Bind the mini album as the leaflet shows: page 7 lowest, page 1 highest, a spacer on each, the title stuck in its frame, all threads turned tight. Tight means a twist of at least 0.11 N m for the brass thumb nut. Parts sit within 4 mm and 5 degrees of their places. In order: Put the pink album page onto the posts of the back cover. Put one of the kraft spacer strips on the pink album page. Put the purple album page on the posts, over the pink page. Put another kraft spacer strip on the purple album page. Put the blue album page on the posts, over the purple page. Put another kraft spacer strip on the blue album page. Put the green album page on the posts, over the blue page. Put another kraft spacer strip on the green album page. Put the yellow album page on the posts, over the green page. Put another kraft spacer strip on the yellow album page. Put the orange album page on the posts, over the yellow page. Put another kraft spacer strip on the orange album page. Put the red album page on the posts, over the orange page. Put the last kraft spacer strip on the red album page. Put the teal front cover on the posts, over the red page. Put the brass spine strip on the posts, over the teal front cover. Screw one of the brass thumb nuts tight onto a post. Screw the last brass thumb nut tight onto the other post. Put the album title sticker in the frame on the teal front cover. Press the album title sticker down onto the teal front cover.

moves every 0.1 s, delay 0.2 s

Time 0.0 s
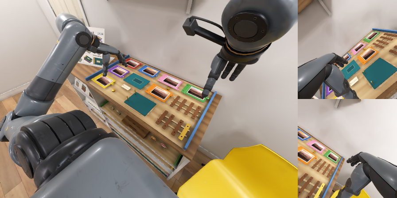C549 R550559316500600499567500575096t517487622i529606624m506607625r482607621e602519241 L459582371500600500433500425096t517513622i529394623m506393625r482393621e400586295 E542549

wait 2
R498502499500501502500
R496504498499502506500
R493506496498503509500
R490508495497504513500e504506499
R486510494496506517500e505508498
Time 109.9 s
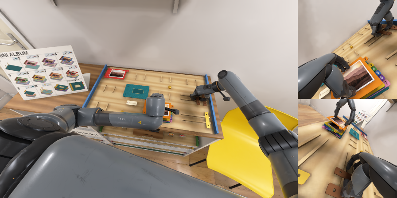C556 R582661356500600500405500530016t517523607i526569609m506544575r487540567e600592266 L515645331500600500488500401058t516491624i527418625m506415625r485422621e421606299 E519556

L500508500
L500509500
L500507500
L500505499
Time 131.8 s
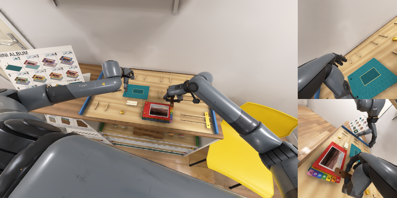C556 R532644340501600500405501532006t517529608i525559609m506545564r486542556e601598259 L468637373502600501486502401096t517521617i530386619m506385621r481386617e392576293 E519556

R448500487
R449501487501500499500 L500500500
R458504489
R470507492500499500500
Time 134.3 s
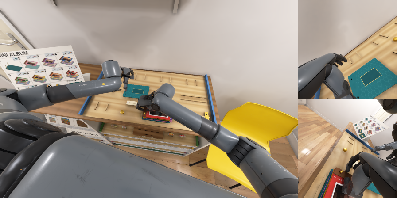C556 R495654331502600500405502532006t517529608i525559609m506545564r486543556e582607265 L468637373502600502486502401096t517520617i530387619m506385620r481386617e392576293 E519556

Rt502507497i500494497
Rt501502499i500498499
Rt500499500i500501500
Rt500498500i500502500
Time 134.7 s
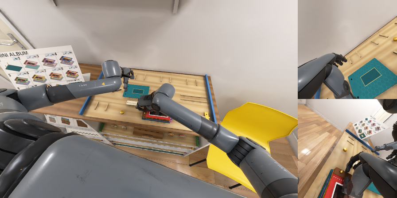C556 R494654331502600500405502532006t517529608i525559609m506545564r486543556e582607265 L468637373502600502486502401096t517520617i530387619m506385620r481386617e392576293 E519556

Rt500497500i500503500
Rt500495500i501507500m500499503r500499503
Ri501507500m500500506r500498506
Rt500499500m500500506r500497507
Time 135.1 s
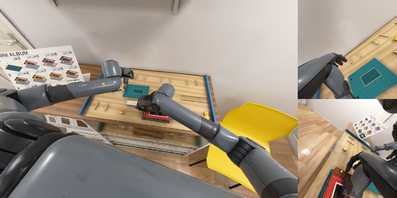C556 R494654331502600500405502532010t517527608i525561609m506545564r486543557e582607265 L468637373502600502486502401096t517520617i530387619m506385620r481386617e392576293 E519556

Rm500500506r500498506
Rm500500505r500499504
Rm500499505r500500503
hold
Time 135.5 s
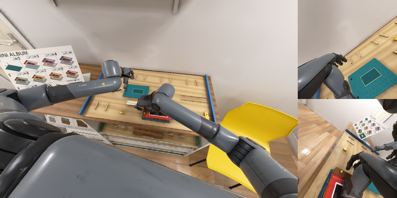C556 R494654331502600500405502532015t517525608i526567609m506544571r487540564e582607265 L468637373502600502486502401096t517520617i530387619m506385620r481386617e392576293 E519556

hold
R500489500t500495500i501505500
R503477500t500489500i501511500 L502500500
R514468498500499501500t500485508i501516508 L510503499
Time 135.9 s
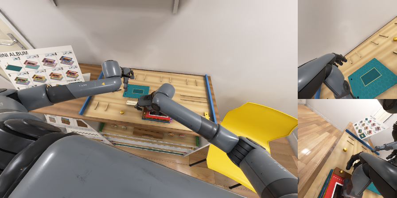C556 R494653331502600500405502532014t517525608i526568609m506543575r487540566e582607265 L468637373502600502486502401096t517520617i530387619m506385620r481386617e392576293 E519556

R528467496499498501500t499484513i501517515 L519508498
R541478494499497500500t500489513i501512513 L525520498500501500500
R549492493500497500500 L525532499
R552499493500497500500 L516533499
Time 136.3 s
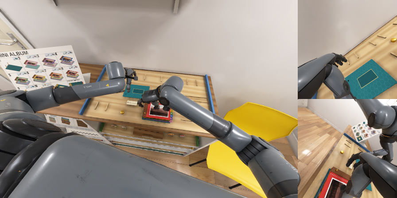C556 R503640330501600500405501530041t517508618i527587621m506543575r487540566e589603265 L474640373502600502486502401096t517520617i530387619m506385620r481386617e395580295 E519556

R553500493499497500500 L506526499
R552500493499497500500t500499500 L500517499
R552500492499497500500t500498500 L499510500
R553500492499497500500 L499505500
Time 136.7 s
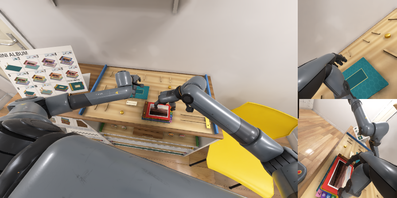C556 R525640327501600501403501526045t517505623i527590624m506543575r487540566e602599255 L479652373502600501486501401096t517520617i530387619m506385620r481386617e400590296 E519556

R553500493499497500500
R553500493500497500500
R552500493500497500500 L500500500
R552500493499497500500
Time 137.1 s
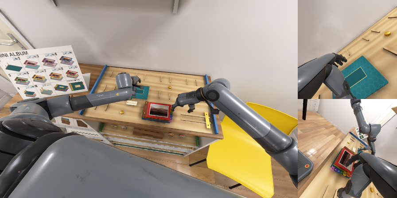C556 R548640324500600500402500522047t517503623i527590624m506543575r487540566e613594245 L479654373502600501486502401096t517520617i530387619m506385620r481386617e401591295 E519556

R551501493499497500500
R549509493499497500500
R544516494500497500500
R528522496500497500500
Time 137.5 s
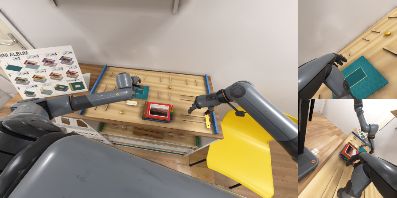C556 R570640321500600500401500517047t517503623i527590624m506543575r487540566e619588236 L479654373502600501486502401096t517520617i530387619m506385620r481386617e401591295 E519556

R513523498
R503518499
R500511500
R499505500
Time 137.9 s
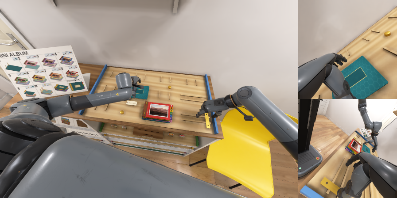C556 R581649319499600500401499514047t517503623i527590624m506543575r487540566e619588233 L479654373502600501486502401096t517520617i530387619m506385620r481386617e401591295 E519556

R500502500
hold
hold
hold
L500505500
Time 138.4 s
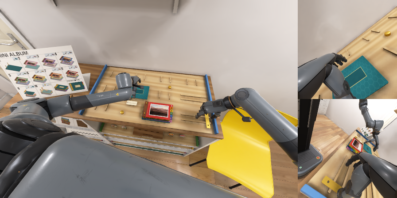C556 R581651319500600500401500514047t517503623i527590624m506543575r487540566e619589233 L479654373502600501486502401096t517520617i530387619m506385620r481386617e401591295 E519556

L500511500
L500514499
L501513500e502502501
L500509500e501500502
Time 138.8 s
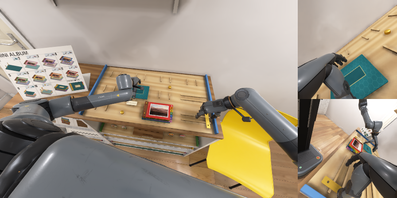C556 R581651319500600500401500514047t517503623i527590624m506543575r487540566e619589233 L479658373502600501486502401096t517520617i530387619m506385620r481386617e402592295 E519556

L500504500e501501500
L500502500e501501499
Le501501500
hold
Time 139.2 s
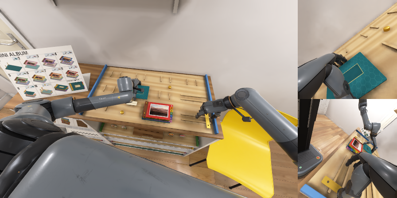C556 R581651319500600500401500514047t517503623i527590624m506543575r487540566e619589233 L479661372502600501486502401096t517520617i530387619m506385620r481386617e403593295 E519556

hold
hold
Lt500496503i500504503m500504503r500504502
Lt500497501i500501500m500501500
Lt500498501i500502501m500501501r500502501
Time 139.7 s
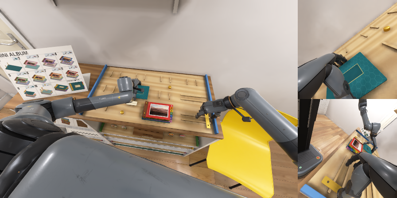C556 R581651319500600500401500514047t517503623i527590624m506543575r487540566e619589233 L479661373502600501486502401096t517521617i530387619m506386620r481386617e403593295 E519556

Lt500497501i500503501m500501500r500503502
Lt500493503i500505503m500502501r501505503
Lt500492503i500506503
Li500505502r500501500
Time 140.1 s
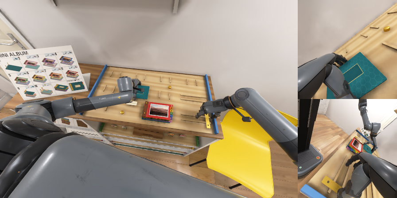C556 R581651319500600500401500514047t517503623i527590624m506543575r487540566e619589234 L479661373502600502486502401096t517519619i530389621m506387621r482389619e403593295 E519556

Lr500502501
hold
Lr500502501
Lr500503501
L499499500
L499496500
L500490500
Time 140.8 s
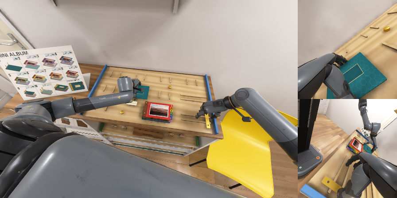C556 R581651319500600500401500514047t517503623i527590624m506543575r487540566e619589234 L479661373502600502485502401096t517518619i530390621m506388622r482390620e403593295 E519556

L501481499
L504471495
L510463489
L517467479
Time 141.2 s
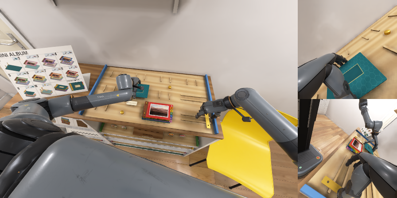C556 R581651319500600500401500514047t517503623i527590624m506543575r487540566e619589233 L479655372502600502486502401096t517517619i530390621m506388622r482390620e402591295 E519556

L525481469i500504501
L530493463e509510502
L533498462
L533500462
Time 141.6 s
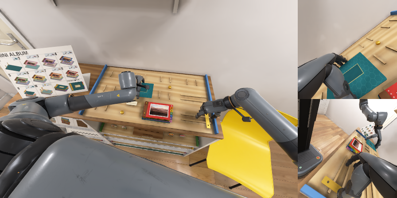C556 R581651319500600500401500514047t517503623i527590624m506543575r487540566e619589234 L488643362502600502486502401096t517517619i530390621m506388622r482390620e401590296 E519556

L532500461
L532500461m500501500
L532501462
L529503466i500505502e523517501
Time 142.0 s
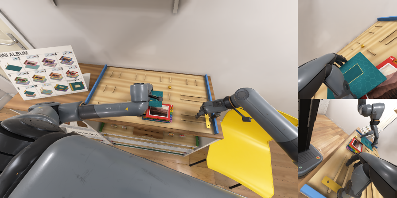C556 R581651319500600500401500514047t517503623i527590624m506543575r487540566e619589233 L502643345502600502486502401096t517517620i530389621m506388622r482390620e408598296 E519556

L521506475
L513508485
L505508493499501500500
L501506498
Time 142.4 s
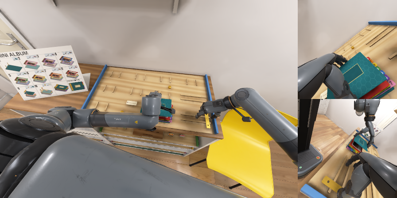C556 R581651319500600500401500514047t517503623i527590624m506543575r487540566e618589234 L513645332502600502486502401096t517517620i530390621m506389622r482390620e417606296 E519556

hold
L500501500
hold
hold
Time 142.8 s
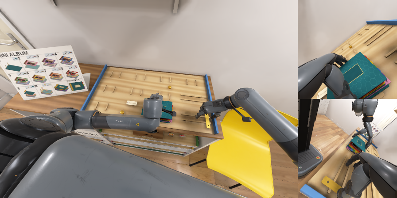C556 R581651319500600500401500514047t517503623i527590624m506543575r487540566e619589233 L514647331502600501485501401096t517517620i530390621m506389622r482390620e419607295 E519556

hold
R500510500 L499502500
R500518500 L499505499
R500516500 L500506499500500501500
R500509500 L501506500
R499504500 L500507500
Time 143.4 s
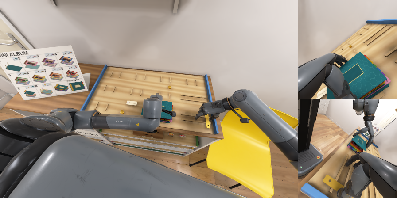C556 R581655319500600500401500514047t517503623i527590624m506543575r487540566e618591234 L514648331502600501485501401096t517517620i530390621m506389622r482390620e419607295 E519556

R497501500 L500508500
R493501501 L500505500
R488501502
R487501502
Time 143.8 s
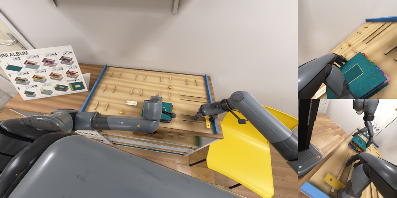C556 R580658320499600500401499514047t517503623i527589624m506543575r487540566e617592234 L514652331501600501485501401096t517517620i530390621m506389622r482390620e419608295 E519556

R487501501
R490501501t500500501
R493501501i500502501
Rt500501501
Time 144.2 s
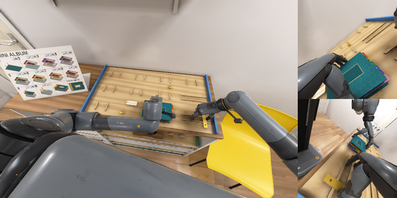C556 R575657320499600500401499514047t517503623i527588624m506543575r487540566e616593235 L514652331501600501485501401096t517517620i530390621m506389622r482390620e419608294 E519556

Ri500502500
hold
Ri500502499
hold
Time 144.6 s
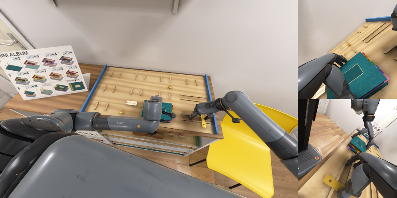C556 R574657321500600500401499514047t517502624i527589625m506543575r487540566e616593236 L514652331501600501485501401096t517517620i530390621m506389622r482390620e419608294 E519556

hold
Rt500502499
hold
Rt500502498i500498497 Lt499495502i501503502m500501501r500502500
R502498499500502500500t500505493i499491490 Lt500498500i500501500r500501500
R506494499500505500500t500511485i499487485 Lt500500499i500500499m500499500r500499500
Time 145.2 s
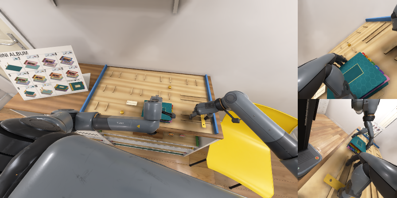C556 R574657321500600500401500514047t517504623i528590624m506543575r487540566e616593236 L514652331501600501485501401096t517517619i530390621m506389622r482390620e419608294 E519556

R510493500500507500500t500511486i499489488 L500494500t500501499i500498498m500498498r500499500
R513495500500508500500t500510491i499490494 L500487499t500502499m500497498r500498499
R514497500500508500500t500510497i499492499 L500477499t500503499i500497499m500497498r500498498e500495507
R513498500500507500500t501504499i500496499m500500499 L500471500t500504498i500497498m500497498r499495497
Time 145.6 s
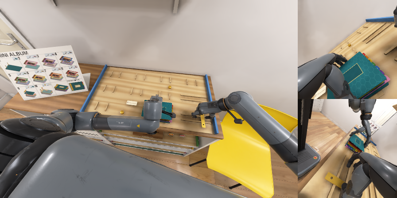C556 R577655320500600500402500522028t517515609i527576610m506543575r487540566e617592233 L514650331501600501485501401096t517519618i530388620m506388621r482389620e419608295 E519556

R509499501500504500500t501500500i500499500m500501500 L499479500m500498499r499495496
R505500500500502500500t500501500i500499500 L499492500
Rm500500501 Lm500499500
Rt500501500
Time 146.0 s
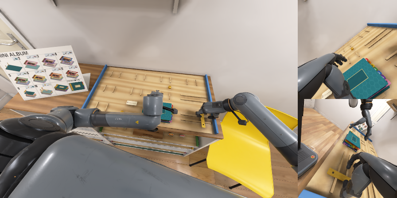C556 R582655321500600500405500530021t518520608i526571609m506544574r487540566e618591231 L514641331501600501485501401096t517522617i530385618m506384619r481384616e419606297 E519556

Rt500506498i499492497m500500498r500500498 Lr500501500
Rt500501500i500499500m500500499r500500501
Rt500505499i500496499m500500498r500500499
Rt500499501i501504502m500500501r500500501
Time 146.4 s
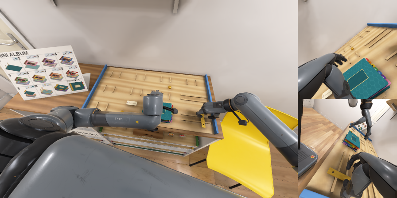C556 R582655320500600500405500530015t518524607i526566608m506544574r487540566e618591230 L514641331501600501485501401096t517522617i530385618m506384619r481383615e419606297 E519556

Ri500503501
hold
Ri500501500
Lt500499500i500501501r500501501
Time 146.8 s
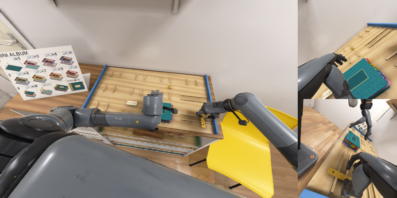C556 R582655320500600500405500530015t518524608i526569609m506544574r487540566e618591230 L514641331501600501485501401096t517522617i530385618m506384619r481384615e419606297 E519556

Lt500497502i500504503m500502501r502519504
Lt500493504i499510505m500506503r505552496
Lt500492505i499509505m500508505r506570468
Lt500493504i499507504m500507505r504555451
Li500502502m500504503r501526457
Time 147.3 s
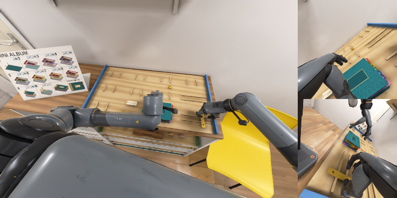C556 R582655320500600500405500530016t518524608i526569609m506544575r487540566e618591230 L514641331501600501485501401096t517518619i529391621m506387621r484419617e419606297 E519556

Li500501500m500502501
Li500499500r500500492
hold
hold
